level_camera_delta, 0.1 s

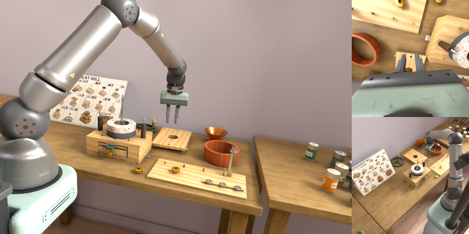R 16 328 1005, 0 100 -1, -100 0 -5, 23. Base. Camera 499, 3 30 95, 99 -10 0

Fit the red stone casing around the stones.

R547525505501500501500
